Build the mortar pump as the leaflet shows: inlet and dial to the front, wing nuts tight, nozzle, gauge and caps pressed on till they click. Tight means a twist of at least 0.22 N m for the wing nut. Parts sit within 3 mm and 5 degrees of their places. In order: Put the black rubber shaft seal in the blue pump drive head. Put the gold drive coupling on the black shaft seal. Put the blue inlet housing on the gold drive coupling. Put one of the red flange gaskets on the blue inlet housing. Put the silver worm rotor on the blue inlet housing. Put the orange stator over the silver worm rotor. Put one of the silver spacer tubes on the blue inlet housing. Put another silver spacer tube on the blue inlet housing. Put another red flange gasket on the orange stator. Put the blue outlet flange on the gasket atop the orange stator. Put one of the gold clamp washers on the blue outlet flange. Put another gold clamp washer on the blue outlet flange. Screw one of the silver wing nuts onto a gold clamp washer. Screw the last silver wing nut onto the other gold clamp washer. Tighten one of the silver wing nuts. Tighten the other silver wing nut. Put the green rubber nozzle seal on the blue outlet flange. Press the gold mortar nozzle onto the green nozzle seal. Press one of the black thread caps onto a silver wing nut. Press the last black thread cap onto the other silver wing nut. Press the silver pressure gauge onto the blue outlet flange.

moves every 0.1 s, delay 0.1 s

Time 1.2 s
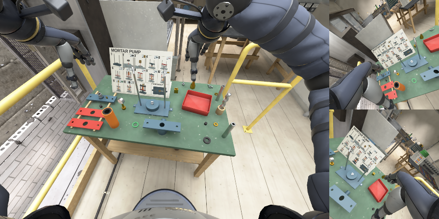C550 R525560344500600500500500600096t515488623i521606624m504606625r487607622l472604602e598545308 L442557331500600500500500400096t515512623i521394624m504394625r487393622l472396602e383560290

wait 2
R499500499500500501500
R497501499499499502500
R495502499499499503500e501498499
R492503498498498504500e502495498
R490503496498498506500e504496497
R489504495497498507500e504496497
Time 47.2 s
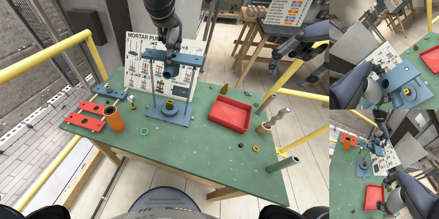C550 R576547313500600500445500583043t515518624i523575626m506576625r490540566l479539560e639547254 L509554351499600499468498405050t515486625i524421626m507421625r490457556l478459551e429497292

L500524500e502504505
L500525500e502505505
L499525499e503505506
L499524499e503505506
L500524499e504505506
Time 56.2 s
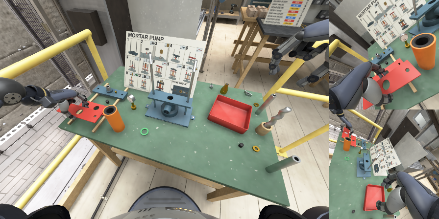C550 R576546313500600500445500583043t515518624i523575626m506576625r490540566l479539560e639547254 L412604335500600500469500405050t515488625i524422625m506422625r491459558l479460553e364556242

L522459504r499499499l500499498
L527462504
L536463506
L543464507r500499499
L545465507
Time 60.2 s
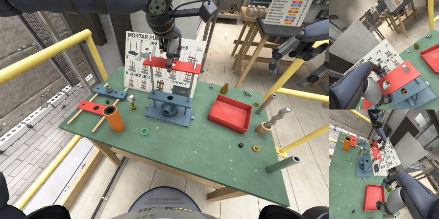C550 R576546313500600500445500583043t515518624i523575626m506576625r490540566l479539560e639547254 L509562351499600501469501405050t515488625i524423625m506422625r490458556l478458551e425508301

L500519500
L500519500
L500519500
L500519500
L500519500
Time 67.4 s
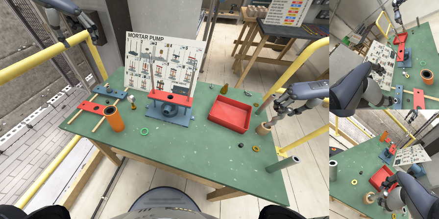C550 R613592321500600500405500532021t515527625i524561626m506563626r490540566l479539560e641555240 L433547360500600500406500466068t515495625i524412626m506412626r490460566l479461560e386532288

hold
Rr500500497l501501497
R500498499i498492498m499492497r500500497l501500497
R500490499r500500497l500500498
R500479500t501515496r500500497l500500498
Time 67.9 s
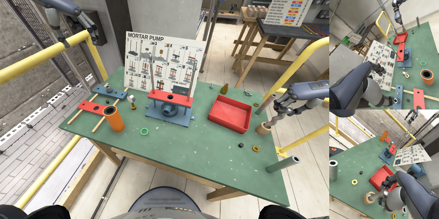C550 R613592321500600500405500532018t515530624i524562625m506563625r490540562l479539555e641555239 L433547360500600500406500466068t515495625i524412626m506412626r490460566l479461560e386532288

R499473500t502518495i499491497m500491496r500500497l500500498 L500500499
R499470499t502520494i499490497m500490496l500501498
R497470499t502521493i498489496m500489495r500501498l500501498
R493473498
R481481494r500501499l500501499
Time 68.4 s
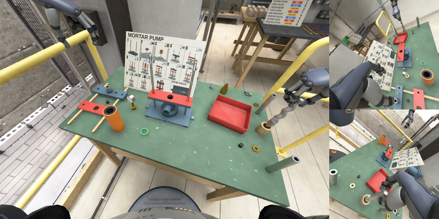C550 R613578321500600500405500532017t515530624i524561625m506562625r490540558l479540552e641554242 L433547360500600500406500466068t515495625i524412626m506412626r490460566l479461560e385532288

R467487490r499501499
R454488488
R445488488
R441487490r500501499
R441488493
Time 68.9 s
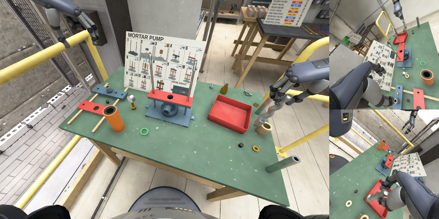C550 R593572316500600500405500532017t515530624i523561625m506562625r490541557l478541551e641554244 L433547360500600500406500466068t515495625i524412626m506412626r490460566l479461560e385532288

R441488498e494494531
R441487503e491490539
R441487508e486488547
R442488512
R443488517
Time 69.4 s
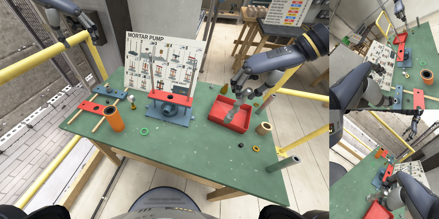C550 R558565317501600500405501531017t515530624i523561625m506562625r490542556l478541551e637550263 L433547360500600500406500466068t515495625i524412626m506412626r490460566l479461560e385532288

R445488522
R448489527e466485549
R450490531e462485545
R452493535e460488541
R455496537501500500500e459491536
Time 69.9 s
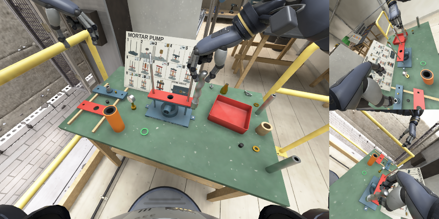C550 R528560331501600499405501531017t515530624i523561625m506562625r490542556l478541551e619542291 L433547360500600500406500466068t515495625i524412626m506412626r490460566l479461560e386532288

R462498536e462493529
R469499533e468497522
R478499526e474497516
R486500518e484498509
R494499510
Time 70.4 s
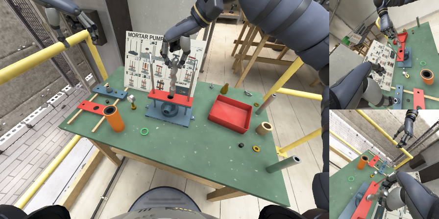C550 R511559347501600499405501531017t515530624i523561625m506562625r490542556l478541551e600539306 L433547360500600500406500466068t515495625i524412626m506412626r490460566l479461560e386532288

hold
hold
hold
hold
hold
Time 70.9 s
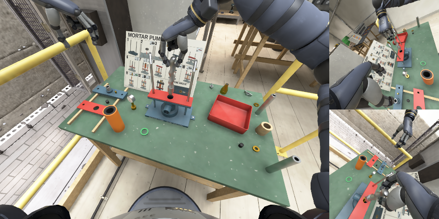C550 R510560350501600500405501531017t515530624i523561625m506562625r490542556l478541551e597538308 L433547360500600500406500466068t515495625i524412626m506412626r490460566l479461560e386532288

R500504502
R500509503
R500510503
R500509501t501521493i499490497r500501499
R499509500
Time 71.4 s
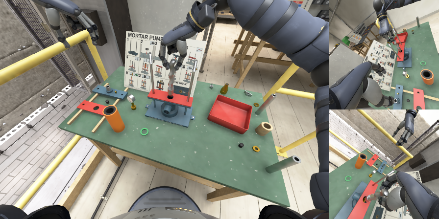C550 R509564351501600500405501531017t515530624i523561625m506562625r490542556l478541551e598540308 L433547360500600500406500466068t515495625i524412626m506412626r490460566l479461560e386532288

R500508499
R500504499
hold
hold
hold
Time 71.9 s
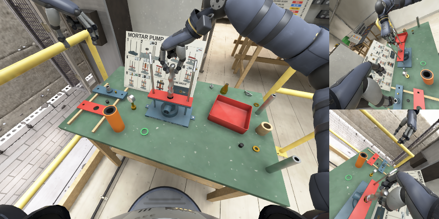C550 R509567351500600500405500531017t515530624i524560625m506562625r490543556l478541551e598543308 L433547360500600500406500466068t515495625i524412626m506412626r490460566l479461560e386532288

hold
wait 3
R500498499
R500499499
R500500498500501500500
R500501499
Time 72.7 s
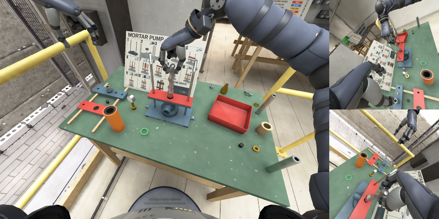C550 R509567351501600500405500531017t515530624i524560625m506562625r490543556l478541551e598543308 L433547360500600500406500466068t515495625i524412626m506412626r490460566l479461560e386532288

R500501499
R500502500
R500502500
R500502500
R500502499
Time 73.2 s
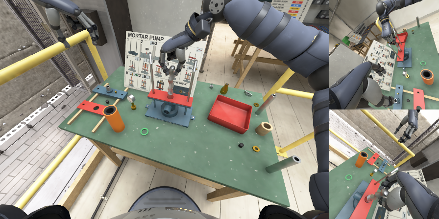C550 R509569351501600500405501532017t515530624i524560625m506562625r490543556l478541551e599543308 L433547360500600500406500466068t515495625i524412626m506412626r490460566l479461560e386532288

R500502499
R500502499
R500502499
R500502500
R500503500
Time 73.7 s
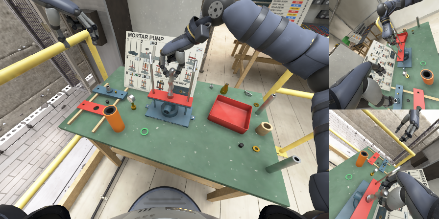C550 R509571351500600500405500532017t515530624i524560625m506562625r490543556l478541551e599544308 L433547360500600500406500466068t515495625i524412626m506412626r490460566l479461560e386532288

R500503499
R500503499
R500503499
R500503499
R500503500
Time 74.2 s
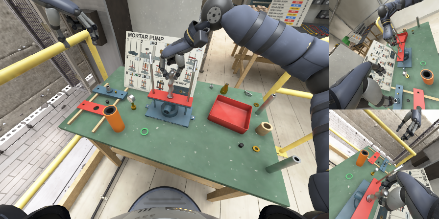C550 R509574350501600500405501532017t515530624i524560625m506562625r490543556l478541551e599546308 L433547360500600500406500466068t515495625i524412626m506412626r490460566l479461560e386532288

R500503500
R500502500
hold
R500499499t502521493i497490496
hold
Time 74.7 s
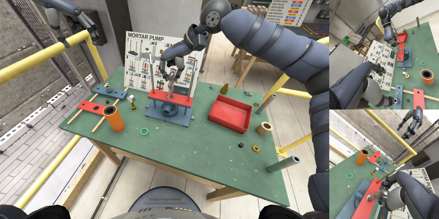C550 R509575351500600500405501532017t515530624i524560625m506562625r490543556l478541551e599547308 L433547360500600500406500466068t515495625i524412626m506412626r490460566l479461560e386532288

hold
hold
R500499500
hold
R500500500
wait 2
Rt501511497i499495498m500494498 L503508494500503500500t500502500i500497500m500497500
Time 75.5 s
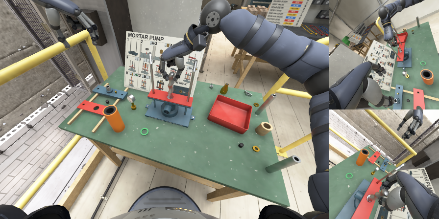C550 R509575351500600500405500532017t515530624i523561625m506562625r490543556l478541551e599547308 L433547360500600500406500466068t515495625i524412626m506412626r490460566l479461560e386532288

Rt500501500i500499500m500499500 L507517486500508500500
R500499500t500498500i500501500m500501500 L510525479500512500500m500498500
R500497500t500498500i500503500m500503500 L513531473499516500500e488514489
R500488499t500497500i500504500m500504500e499491499 L515535470499518500500e489514490
R501476499t500493500i500509500m500508500r500499502l500499502e497486499 L515537469500518500500e489517491
